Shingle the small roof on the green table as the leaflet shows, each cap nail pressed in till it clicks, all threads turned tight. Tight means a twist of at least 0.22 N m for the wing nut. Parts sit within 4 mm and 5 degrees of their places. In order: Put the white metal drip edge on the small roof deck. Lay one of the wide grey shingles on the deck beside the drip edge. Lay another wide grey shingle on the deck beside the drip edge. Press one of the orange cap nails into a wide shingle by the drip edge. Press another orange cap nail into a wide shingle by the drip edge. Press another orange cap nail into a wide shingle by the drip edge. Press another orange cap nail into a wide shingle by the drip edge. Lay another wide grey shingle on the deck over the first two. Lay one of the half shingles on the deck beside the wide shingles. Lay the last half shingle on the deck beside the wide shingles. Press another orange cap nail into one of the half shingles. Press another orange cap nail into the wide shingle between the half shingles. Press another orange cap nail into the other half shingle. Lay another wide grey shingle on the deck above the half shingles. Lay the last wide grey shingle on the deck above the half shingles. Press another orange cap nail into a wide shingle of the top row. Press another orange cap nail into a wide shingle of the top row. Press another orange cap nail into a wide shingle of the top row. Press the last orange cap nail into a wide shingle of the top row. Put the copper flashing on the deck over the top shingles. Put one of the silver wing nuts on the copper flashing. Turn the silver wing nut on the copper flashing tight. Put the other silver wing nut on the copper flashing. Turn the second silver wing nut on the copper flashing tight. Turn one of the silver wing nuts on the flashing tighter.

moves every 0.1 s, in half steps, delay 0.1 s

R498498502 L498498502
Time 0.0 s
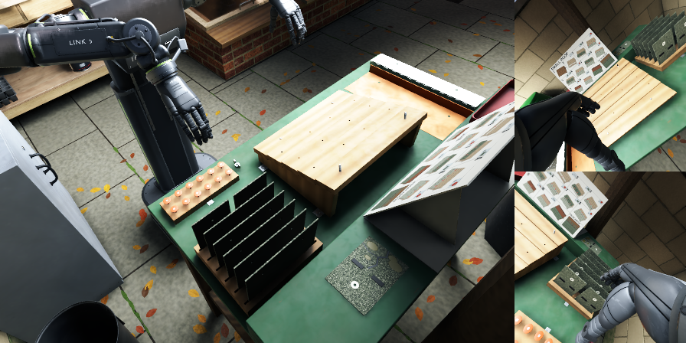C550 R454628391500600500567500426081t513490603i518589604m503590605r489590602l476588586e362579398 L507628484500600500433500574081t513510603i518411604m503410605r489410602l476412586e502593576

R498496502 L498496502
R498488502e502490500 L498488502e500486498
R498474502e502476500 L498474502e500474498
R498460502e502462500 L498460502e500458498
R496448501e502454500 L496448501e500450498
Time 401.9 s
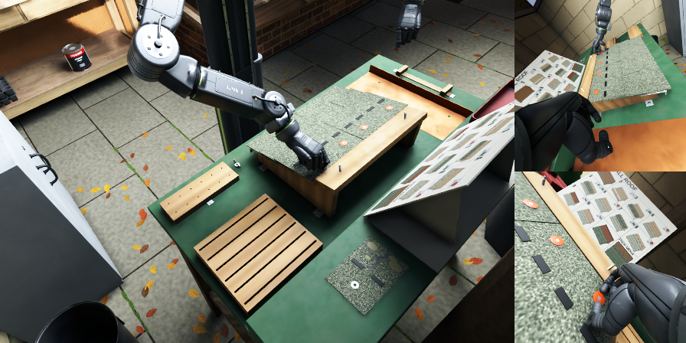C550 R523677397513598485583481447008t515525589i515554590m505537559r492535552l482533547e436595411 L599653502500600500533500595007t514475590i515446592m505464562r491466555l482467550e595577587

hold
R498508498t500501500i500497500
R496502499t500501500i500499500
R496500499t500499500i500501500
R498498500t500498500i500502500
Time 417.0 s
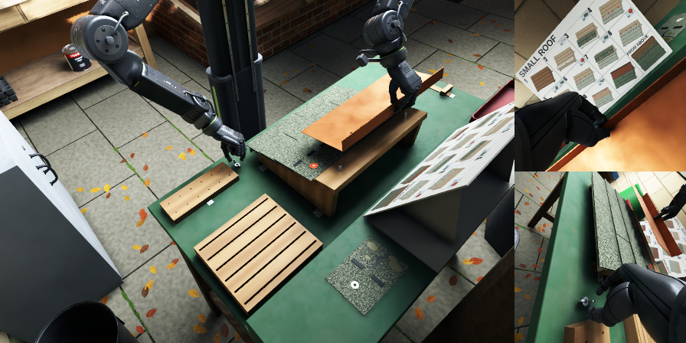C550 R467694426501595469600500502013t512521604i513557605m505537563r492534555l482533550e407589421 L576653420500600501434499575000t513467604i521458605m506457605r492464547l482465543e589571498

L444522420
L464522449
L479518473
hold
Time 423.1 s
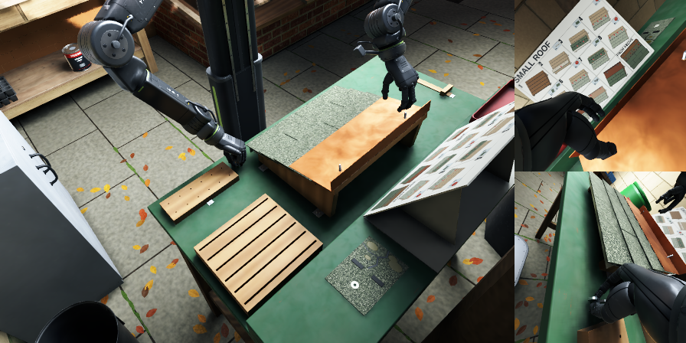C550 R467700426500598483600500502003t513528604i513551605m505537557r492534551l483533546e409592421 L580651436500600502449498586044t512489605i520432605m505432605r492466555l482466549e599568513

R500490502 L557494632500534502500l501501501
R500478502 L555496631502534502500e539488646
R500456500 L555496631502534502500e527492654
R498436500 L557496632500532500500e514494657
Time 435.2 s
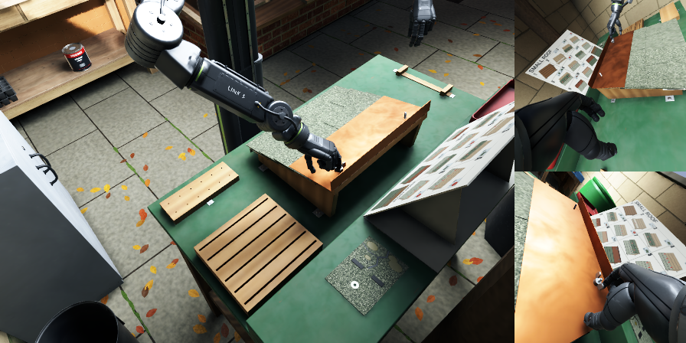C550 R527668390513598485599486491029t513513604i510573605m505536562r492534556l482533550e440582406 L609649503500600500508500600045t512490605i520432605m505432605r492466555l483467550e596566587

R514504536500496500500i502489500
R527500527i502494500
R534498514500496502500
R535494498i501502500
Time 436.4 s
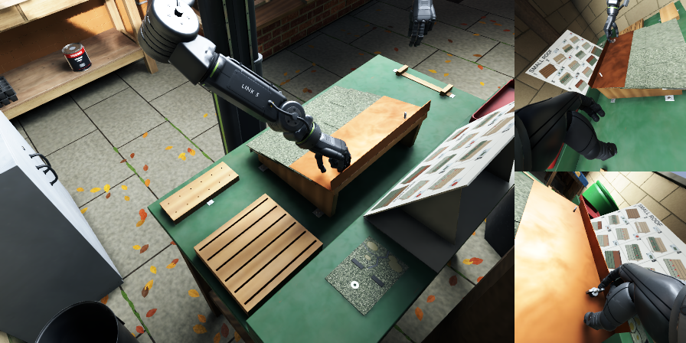C550 R533667388513598486599487495028t513513604i513571605m505536562r492534556l482533550e448578404 L609649503500600500508500600045t512490605i520432605m505432605r492466555l483467550e596566587

R460504505i498497500
R467506517i498494500
R475506527500498502500i499491500
R488506534i501489500
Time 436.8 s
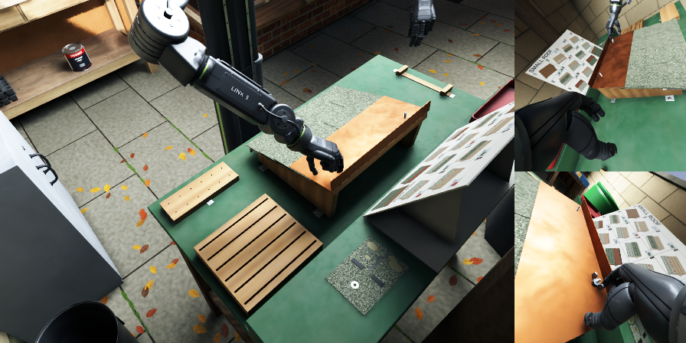C550 R527668389513598485599486496029t513513604i510574605m505536562r492534556l482533550e443580404 L609649503500600500508500600045t512490605i520432605m505432605r492466555l483467550e596566587

R500504537i502488500
R513504536500496500500i502490499
R524500530i502493499
R531498515500496500500i502498500
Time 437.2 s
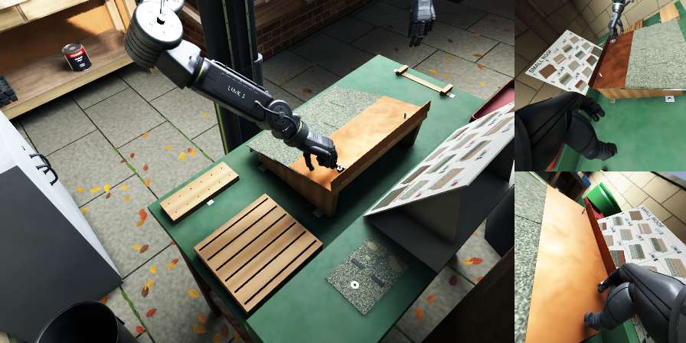C550 R528669393513598485599487497023t513513604i512561604m505536562r492534556l482533550e442582405 L609649503500600500508500600045t512490605i520432605m505432605r492466555l483467550e596566587

R534496502i501502501
R527496488500498500500i500505501
R517496481i499508501
R508496483i499509501
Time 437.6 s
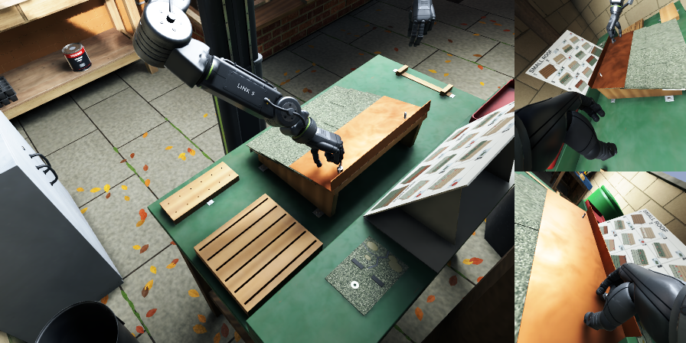C550 R534668393513598486599487499022t513513604i514559605m505536562r492534556l482533550e448581404 L609649503500600500508500600045t512490605i520432605m505432605r492466555l483467550e596566587

Ri499509501
R499498494i499509501
hold
Ri498509500
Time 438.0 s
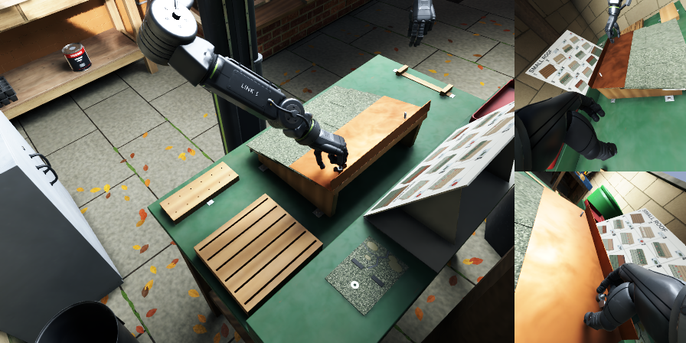C550 R534668392513598486599487499024t513513604i514563606m505536562r492534556l482533550e449580404 L609649503500600500508500600045t512490605i520432605m505432605r492466555l483467550e596566587

hold
Rt499500500i497509499
R498498498500500500500
R498498500
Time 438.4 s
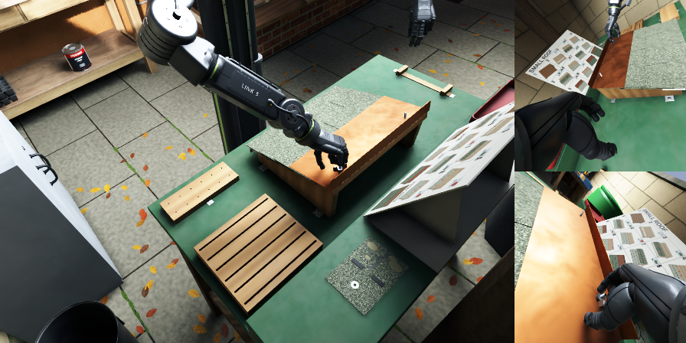C550 R534668392513598486599487499025t513513604i513566605m505536562r492534556l482533550e449580404 L609649503500600500508500600045t512490605i520432605m505432605r492466555l483467550e596566587

R496498499
R499498496
R500496492
R503496488
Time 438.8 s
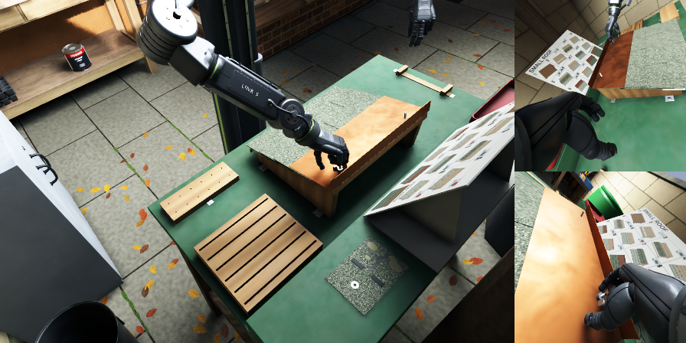C550 R534668392513598486599487500026t512513604i512568605m505536562r492534556l482533550e449580404 L609649503500600500508500600045t512490605i520432605m505432605r492466555l483467550e596566587

R501496486i498503500
R500496484
R496496481
R494496480
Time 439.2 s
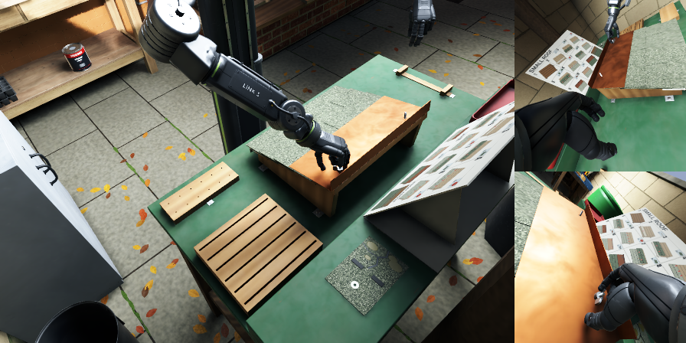C550 R534668391513598486599487500026t512513604i513567605m505536562r492534556l482533550e451578404 L609649503500600500508500600045t512490605i520432605m505432605r492466555l483467550e596566587

R490496479i497503500
R488496479
R486498480
R484498482i496500500
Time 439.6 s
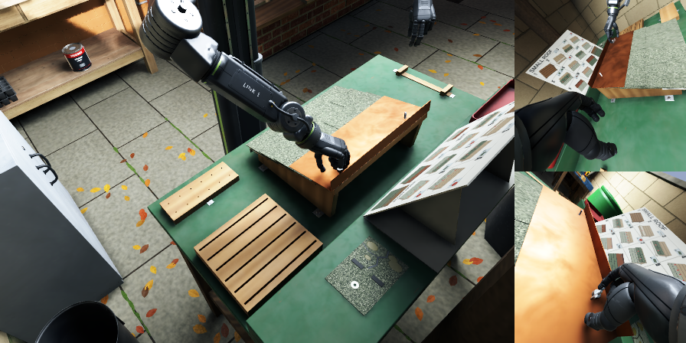C550 R533668389513598486599487501027t512513604i514569606m505536562r492534556l482533550e451577404 L609649503500600500508500600045t512490605i520432605m505432605r492466555l483467550e597566587

R481498483i496498500
R479500483i496496500
R479500485i496493500
R496500499500500500500i496490499
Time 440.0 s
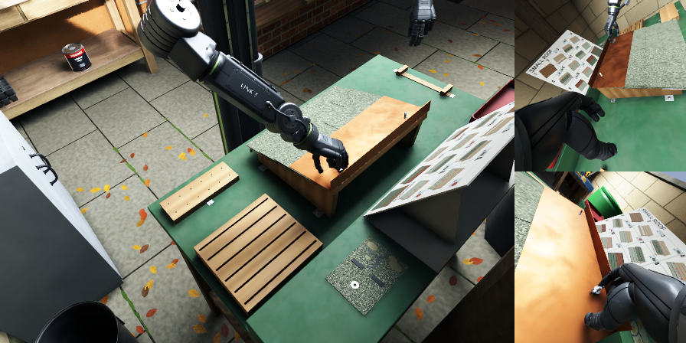C550 R532668389513598486599487501030t512513604i515575606m505536562r492534556l482533550e449577403 L610649503500600500508500600045t512490605i520432605m505432605r492466555l483467550e597566587

Ri495487499
Ri496485499
Ri497486499
Ri498486499
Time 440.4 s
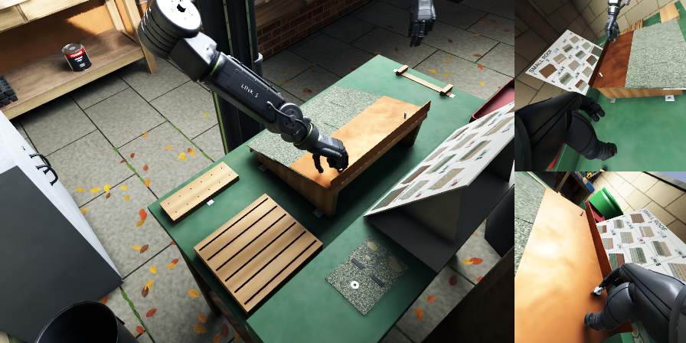C550 R533668390513598487599487502028t512513604i512571605m505536562r492534556l482533550e450577403 L609649503500600500508500600045t512490605i520432605m505432605r492466555l483467550e596566587

Ri498485498
Ri499485498
Ri500485498
R490498488i500484498
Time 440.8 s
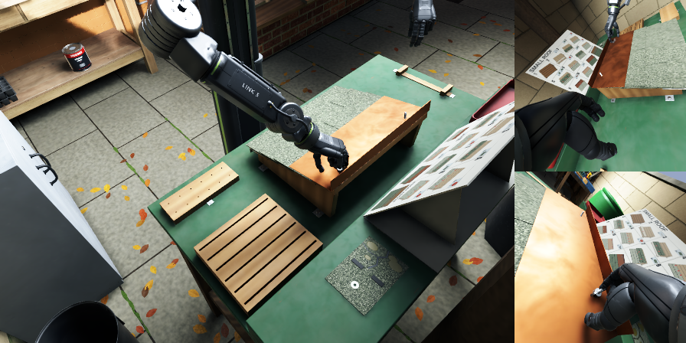C550 R533668390513598487599487502027t512513604i511569605m505536562r492534556l482533550e450577403 L610649503500600500508500600045t512490605i520432605m505432605r492466555l483467550e596566587

R494496482i501484498
R491496477i501484498
R485496474i501484497
R479498475i499484497
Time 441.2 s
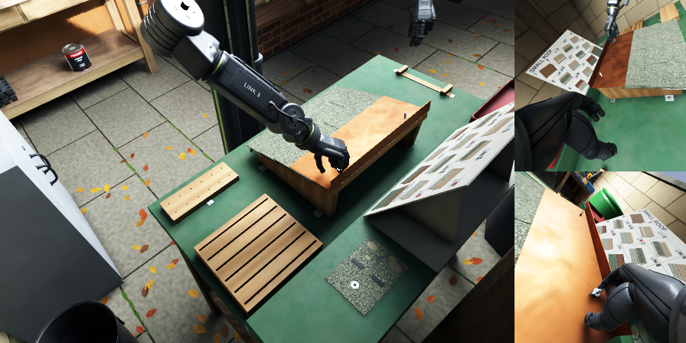C550 R533668389513598487599487503026t512513604i514568605m505536562r492534556l482533550e452576403 L610649503500600500508500600045t512490605i520432605m505432605r492466555l483467550e596566587

R472500477i499483497
R470500479
hold
Ri498478497
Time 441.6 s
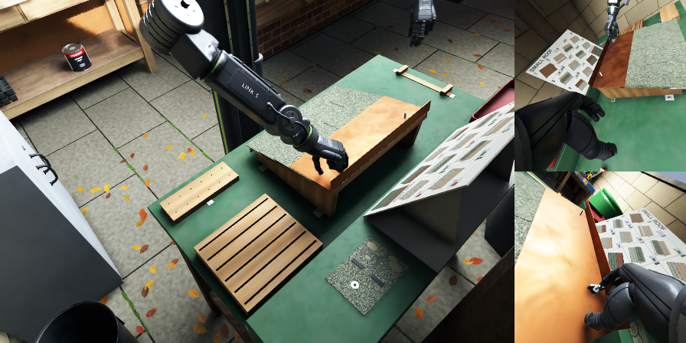C550 R532668388513598487599487503029t512513604i514573605m505536562r492534556l482533550e451575403 L610649503500600500508500600045t512490605i520432605m505432605r492466555l483467550e596566587

Ri498475496
Ri498473496
Ri499472495
Ri500471495
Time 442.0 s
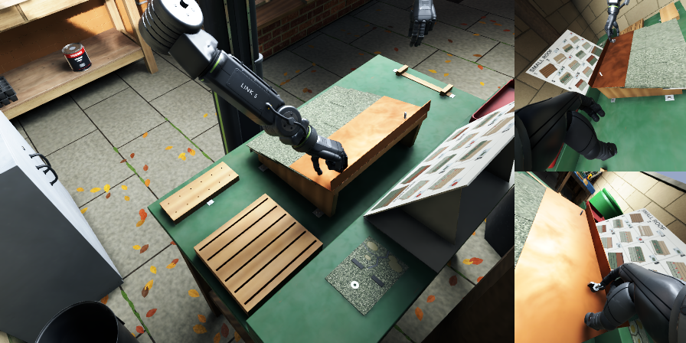C550 R532668388513598487599487503029t512513604i513573605m505536562r492534556l482533550e451575403 L610649503500600500508500600045t512490605i520432605m505432605r492466555l483467550e596566587

Ri500470494
Ri501470494
Ri501469493
R485498486i502468493
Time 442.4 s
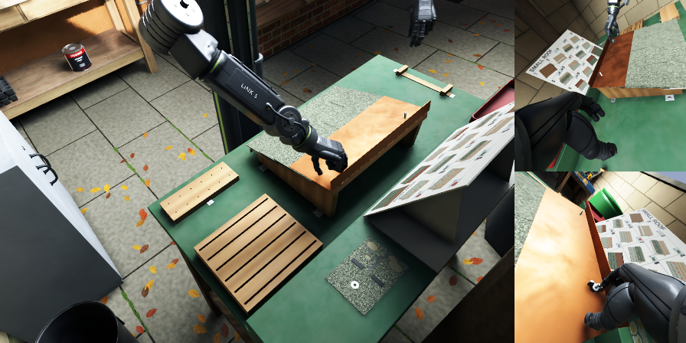C550 R532668388513598487599487503028t512513604i512571605m505536562r492534556l482533550e451575403 L610649503500600500508500600045t512490605i520432605m505432605r492466555l483467550e596566587

R487498487i502468492
R483500486i503468492
R477500485i504468492
R473500484i504469492
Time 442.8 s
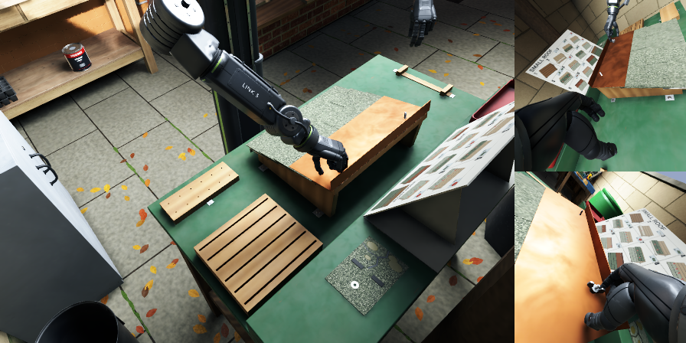C550 R532668388513598487599487503026t512513604i511568605m505536562r492534556l482533550e451575403 L610649503500600500508500600045t512490605i520432605m505432605r492466555l483467550e596566587

hold
hold
hold
hold
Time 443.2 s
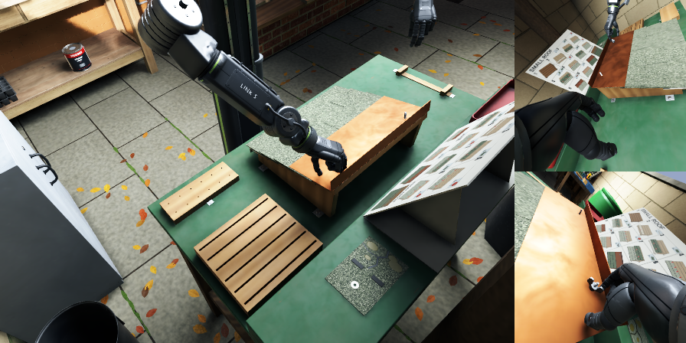C550 R531667387513598487599487503026t512513604i511568605m505536562r492534556l482533550e450575403 L610649503500600500508500600045t512490605i520432605m505432605r492466555l483467550e596566587

hold
hold
R485500495
R487500495
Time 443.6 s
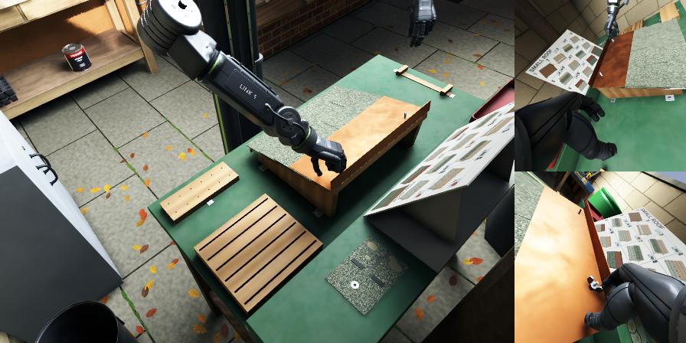C550 R531667387513598487599487502026t512513604i511567605m505536562r492534556l482533550e450575403 L610649503500600500508500600045t512490605i520432605m505432605r492466555l483467550e596566587

R492498498
R498492502
R497476505 L490496498
R490458508i504474492 L485496493502498500500
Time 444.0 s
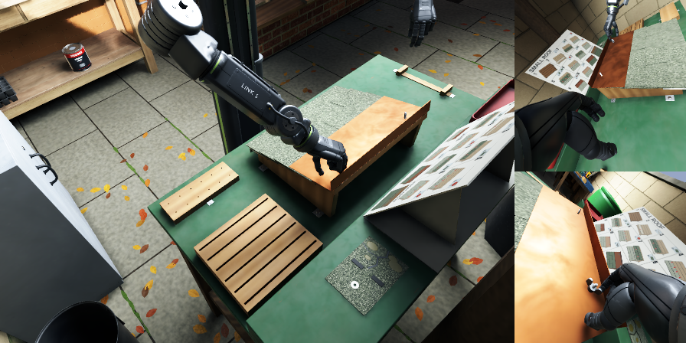C550 R533666387513598487599487502023t512513604i512562605m505536562r492534556l482533550e451575403 L610649503500600500508500600045t512490605i520432605m505432605r492466555l483467550e596566587

R473444512502506500500 L468494478508494502500
R449442515504510501500t500499500i502487495 L449492464513488505500
R425458514506518501500t500497500i497520506 L425490440519482508500
R399478512507524504500i497527507 L413490423524476510500
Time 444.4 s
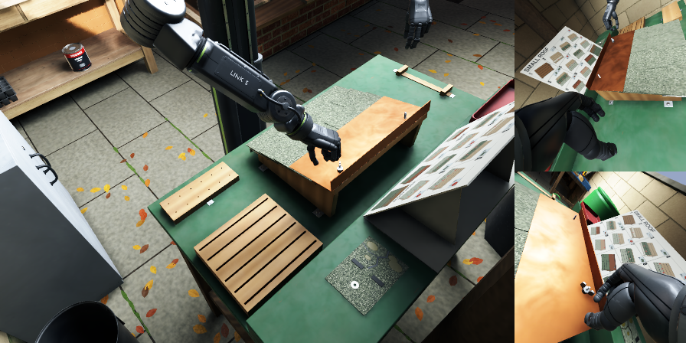C550 R524657389511599487599488494019t512512604i513550603m505536562r492534556l482533550e442568403 L600648496496600508501492600045t512490605i520432605m505432605r492466555l483467550e599566582

R378494512509530504500i498523505 L401490410528474510500
R366500511511534505500i500512501 L396488407528472510500e540498366
R360502512511534505500 L392488408528472510500e533496354
R358504513513536505500 L391486412528472512500
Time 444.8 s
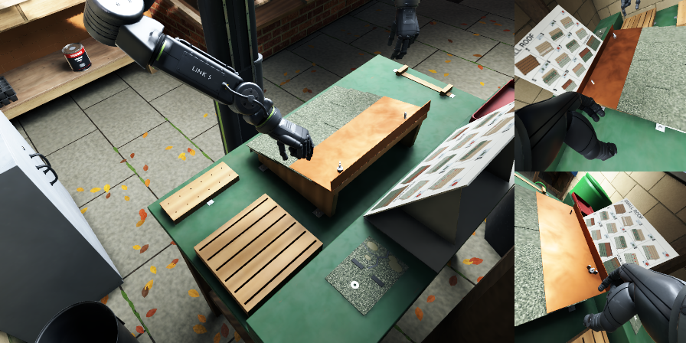C550 R505657390507599491597491477029t512510604i513568605m505536562r492534556l482533550e421569408 L586647483488597522488476596045t512490605i520432605m505432605r492466555l483467550e606566561

R357504515513536507500 L393488412528472512500
R359506516513536507500 L395490413530472513500
R365504515511534507500 L397490411530472513500e480504342
R374504513511532505500 L395490413528472512500e465506345
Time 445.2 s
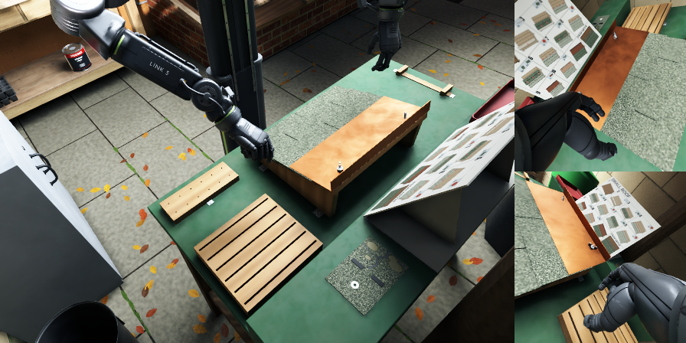C550 R481657393503600497590496457029t512510604i513568605m505536562r492534556l482533550e402568419 L567645468476590536475458587045t512490605i520432605m505432605r492466555l483467550e606567534

R397504512509526504500 L395488413528472512500e453508352
R426502510505518503500 L395490413528472512500e443514362
R459500507 L396490413528474512500e433516370
R483500504502504502500 L398490414528474512500e423520378
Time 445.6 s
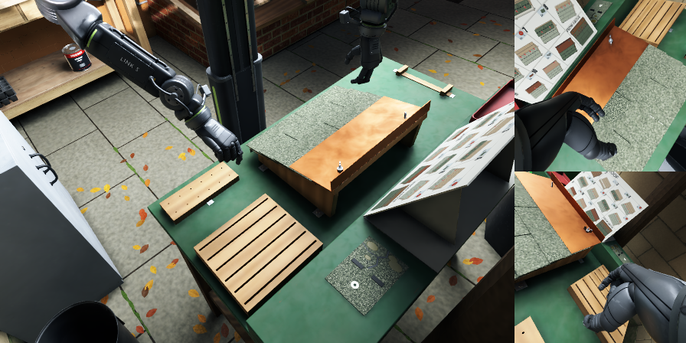C550 R466658394501600500584500446029t512510604i513568605m505536562r492534556l482533550e393566428 L547643451462579548465440572045t512490605i520432605m505432605r492466555l483467550e597568510

L401492418526474512500e418520389
L406492424524474510500
L425492442519480508500
L445492461513486505500e444502447
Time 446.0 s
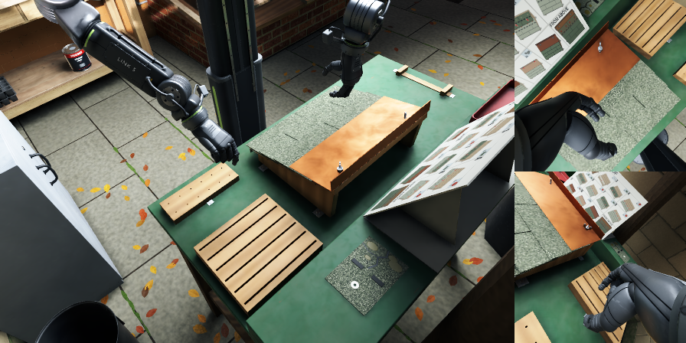C550 R466658394500600501584501446029t512510604i513568605m505536562r492534556l482533550e393567428 L532641438451569553460428557045t512490605i520432605m505432605r492466555l483467550e584572492

L470496479507492504500
hold
hold
R502498502
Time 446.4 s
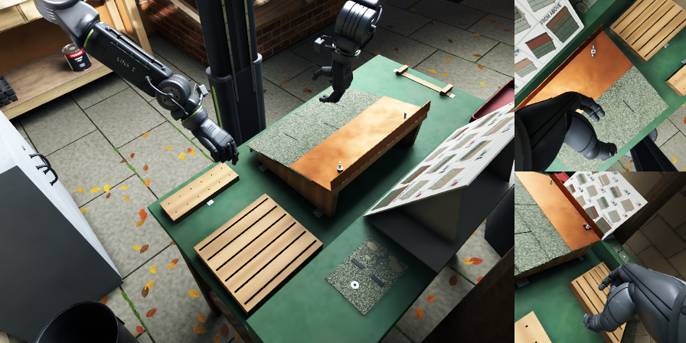C550 R466658394500600501584501446029t512510604i513568605m505536562r492534556l482533550e393567428 L529641436449567553459426554045t512490605i520432605m505432605r492466555l483467550e580571489

hold
hold
hold
L501498504
L501498504
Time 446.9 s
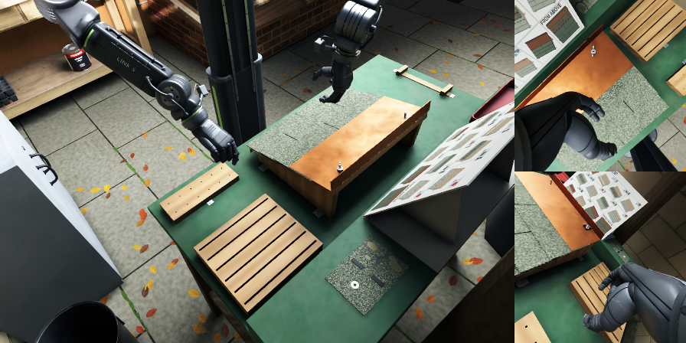C550 R466658394500600501584500446029t512510604i513568605m505536562r492534556l482533550e393567428 L529641436449568553459427554045t512490605i520432605m505432605r492466555l483467550e580571489

R503498505
hold
R503498505
hold
R501498504
hold
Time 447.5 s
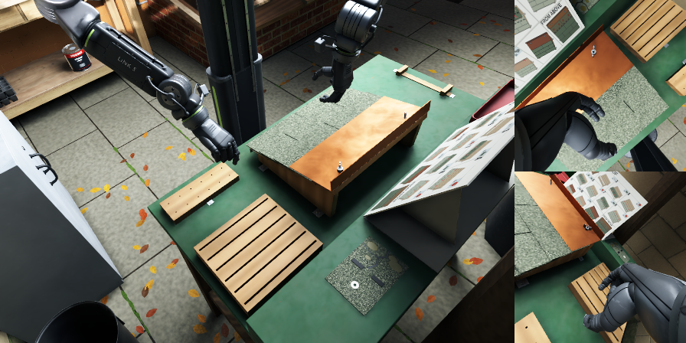C550 R466658394500600501584500446029t512510604i513568605m505536562r492534556l482533550e393567428 L529641436449568553459427554045t512490605i520432605m505432605r492466555l483467550e580571489

hold
Lt504498500i500497500m500499500
Lt526485498i501484498m500490502r500501504l500500501
Lt543465488i502466491m500468499r498492529l499500511
Lt542448473i502459484m499451489r494457545l493483533
Lt517441462i501465480m498456483r493420528l484448532
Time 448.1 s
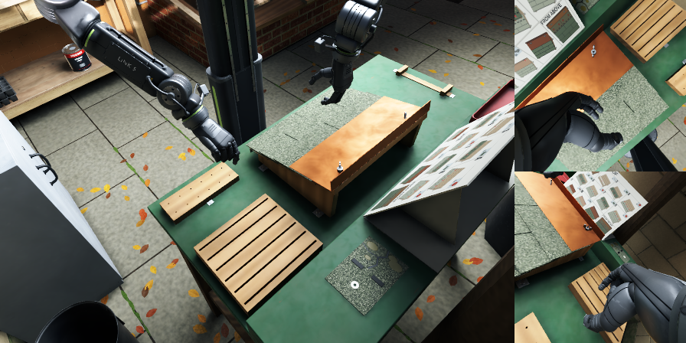C550 R466658394500600501584500446029t512510604i513568605m505536562r492534556l482533550e393567428 L529641436449568553459427554047t546470601i522409601m505412607r492466572l482468557e580571489

Lt495453467i500480485r495420499l483432511
Li500491491m499491493r499449481l489448493
Lt489488492i500496495m500493494l496477487
Lt494495497m500495495r500495494l501492492
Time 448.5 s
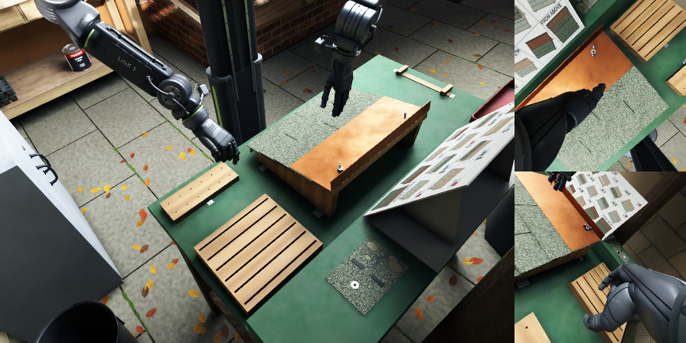C550 R466658394500600501584500446029t512510604i513568605m505536562r492534556l482533550e393567428 L529641436449568553459427554024t551416564i522381583m503377591r485381585l466402578e580571489

Lm500496495 B503499500
Lt498499500r500498498 B511498501
Lr500498497 B522495501
B533492501
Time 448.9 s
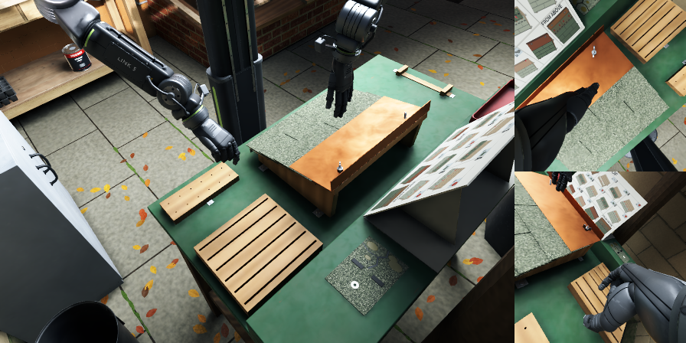C550 R467658392500600501584500446029t512510604i513568605m505536562r492534556l482533550e395567424 L530641434449568552459427555024t547412562i522380581m504372586r485379584l467397572e582572485

B542490501
Lm500500501 B548488501
B550488501
Lr499498497 B550488501
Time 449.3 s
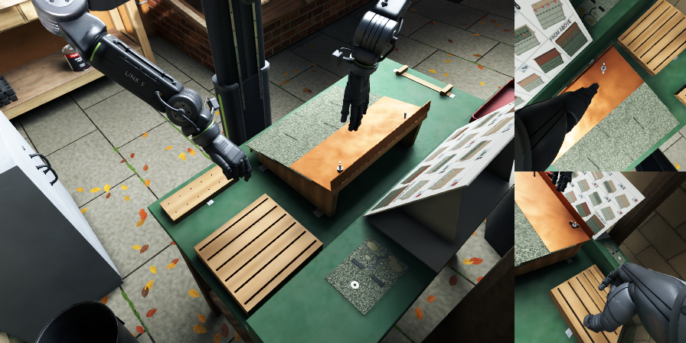C550 R476658375500600501584501446029t512510604i513568605m505536562r492534556l482533550e404567406 L539641417448568553459427554024t547413562i522380581m504371585r486380584l467397572e591572468

B546489501
L498496510498500500500 B539490501
Lm500500499r500498497 B530493501
B520496501
